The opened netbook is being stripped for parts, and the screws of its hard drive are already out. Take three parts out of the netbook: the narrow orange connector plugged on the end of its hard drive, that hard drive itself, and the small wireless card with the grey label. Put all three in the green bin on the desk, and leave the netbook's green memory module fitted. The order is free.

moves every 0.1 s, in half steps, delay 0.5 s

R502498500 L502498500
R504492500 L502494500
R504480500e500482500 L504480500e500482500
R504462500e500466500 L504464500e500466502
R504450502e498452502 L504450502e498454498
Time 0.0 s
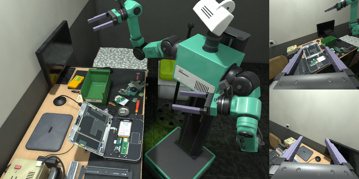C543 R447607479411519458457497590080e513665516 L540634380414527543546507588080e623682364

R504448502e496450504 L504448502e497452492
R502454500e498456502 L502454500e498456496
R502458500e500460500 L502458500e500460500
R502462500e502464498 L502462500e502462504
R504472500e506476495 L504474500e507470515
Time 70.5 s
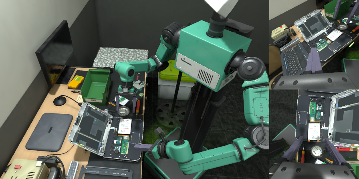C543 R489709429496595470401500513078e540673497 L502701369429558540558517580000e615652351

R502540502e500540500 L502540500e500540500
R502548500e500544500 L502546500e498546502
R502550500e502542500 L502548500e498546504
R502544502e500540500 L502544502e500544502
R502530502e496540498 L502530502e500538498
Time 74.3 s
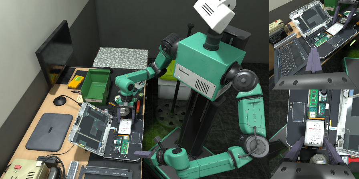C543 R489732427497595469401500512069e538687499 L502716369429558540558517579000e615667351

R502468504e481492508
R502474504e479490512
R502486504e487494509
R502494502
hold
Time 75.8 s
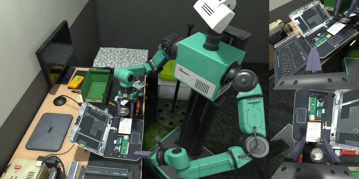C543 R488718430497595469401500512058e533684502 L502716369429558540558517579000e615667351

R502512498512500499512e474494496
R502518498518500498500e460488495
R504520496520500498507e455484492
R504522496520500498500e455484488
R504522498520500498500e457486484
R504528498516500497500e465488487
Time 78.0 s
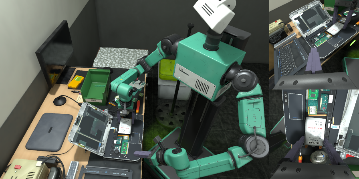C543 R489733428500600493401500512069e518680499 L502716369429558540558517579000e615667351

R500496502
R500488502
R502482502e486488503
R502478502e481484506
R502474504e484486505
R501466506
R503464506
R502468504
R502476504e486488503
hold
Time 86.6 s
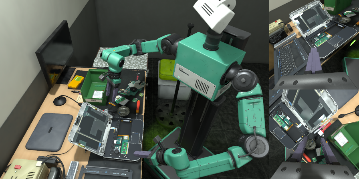C543 R468698442481597488441498581048e508659513 L502716369429558540558517580000e615667351

R537546441498536502500e489512437
R535560447498536500500e493506443
R530572454498534500500e494502449
R525576462498532500500e502508456
R521566472498526500500e507512464
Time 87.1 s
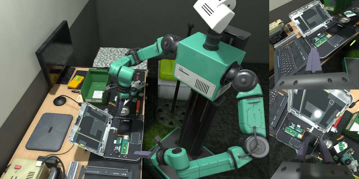C543 R481703420477597495474499597035e500665491 L502716369429558540558517580000e615667351

R514550481498518500500e504506474
R509530491498510500500e499500486
R504510498
R502500500
hold
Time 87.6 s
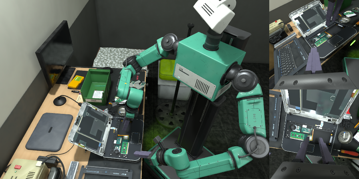C543 R488721407476597502505499600035e499667477 L502716369429558540558517580000e615667351

hold
hold
hold
hold
hold
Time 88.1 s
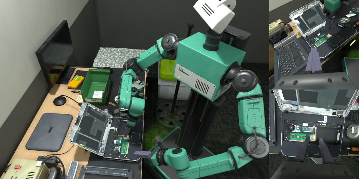C543 R490726405476597503512500599035e499667476 L502716369429558540558517579000e615667351

R500500502
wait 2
R502498502
R502500502
R498508498500496500500
R497518494500492502500
R497524492500490502500
R497522494500492500500
R498518498498494500500
R500514500
R500510502500500500500
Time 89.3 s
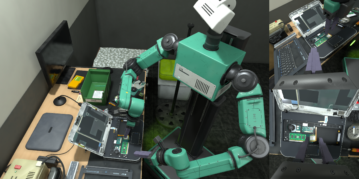C543 R489728405476597503510500600035e499667476 L502716369429558540558517579000e615667351

R502508502
R502506500
hold
hold
hold
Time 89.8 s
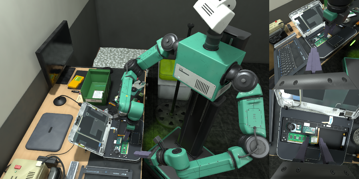C543 R488733403476597501505500600035e500669475 L502716369429558540558517579000e615667351

R502498502500500500497
hold
R500498502500500500497
hold
R500498500498500500497
R502498500
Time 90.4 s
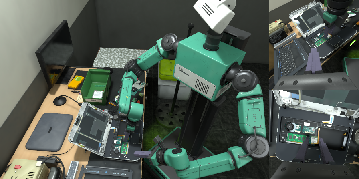C543 R488734403476597501505500600035e500669475 L502716369429558540558517579000e615667351

R502498502500500500497
hold
R502500500500500500497
hold
R502500502500500500497
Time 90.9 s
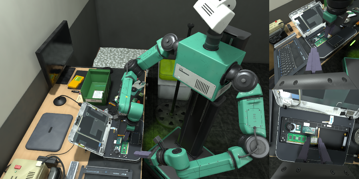C543 R488734403476597501505500600026e500669475 L502716369429558540558517579000e615667351

hold
R500500502500500500497
hold
R500500502500500500497
hold
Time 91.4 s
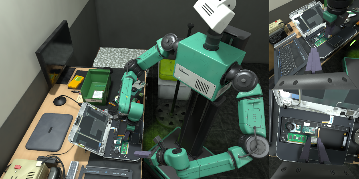C543 R488734403476597501505500600017e500669475 L502716369429558540558517579000e615667351

R502498502500500500497
R501494506
R503492514500500502497
R504490520
R504480522
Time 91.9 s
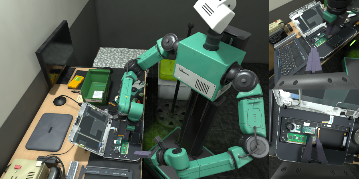C543 R488734403476597501505500600011e500669475 L502716369429558540558517579000e615667351

R502464520
R503458514
R501464510
R501476508
hold
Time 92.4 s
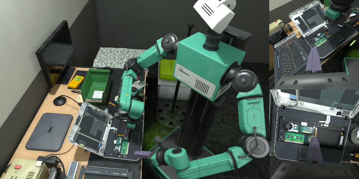C543 R489732406475597501505500600000e500668477 L502716369429558540558517579000e615667351

hold
hold
R503508490499500492517
R502520480499500486532
R502530474499500486500
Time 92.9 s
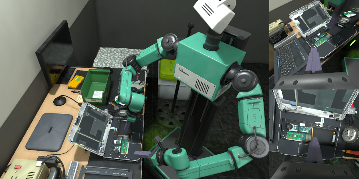C543 R489724409475597501505500600000e498665481 L502716369429558540558517579000e615667351

R502532474499500488500
R501528484
R501522494498500498500
R502518500
R502512502
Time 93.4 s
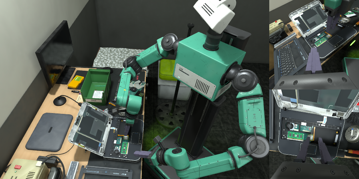C543 R489727407482598501505500600032e498666479 L502716369429558540558517580000e615667351

R502506502
hold
hold
hold
R500500502
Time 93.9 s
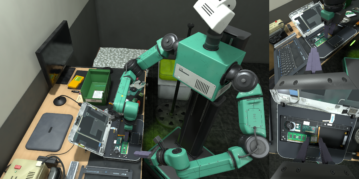C543 R489734403487599501505500600032e500669475 L502716369429558540558517579000e615667351

R498500502500500500497
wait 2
R500500500500500502497
hold
R502500500500500500497
hold
